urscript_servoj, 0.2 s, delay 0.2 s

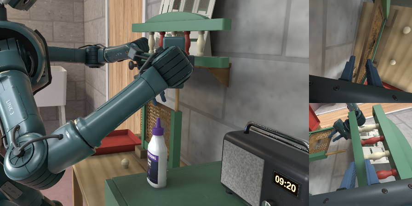R joints 13 54 23 99 -49 73 -142, 447 -347 455, 47 88 1, -2 0 100, 22. L joints 86 6 -79 80 -117 92 -20, 543 -37 283, 37 -1 -93, -93 1 -37, 25. Torso joints 332. Base. Camera 107 -1023 499, 38 90 -20, 92 -38 3
servoj([0.2259, 0.9508, 0.4064, 1.7360, -0.8588, 1.2743, -2.4783]) # right
rq_move(205) # right
servoj([1.4958, 0.1040, -1.3746, 1.3924, -2.0387, 1.6138, -0.3502]) # left
rq_move(196) # left
set_torso([0.332])
set_base([0.000, 0.000, 0.0000])

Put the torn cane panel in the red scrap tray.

servoj([0.2237, 0.9477, 0.4092, 1.7400, -0.8571, 1.2709, -2.4774]) # right
rq_move(255) # right
servoj([1.4842, 0.1010, -1.3843, 1.3700, -2.0486, 1.5908, -0.3631]) # left
rq_move(189) # left
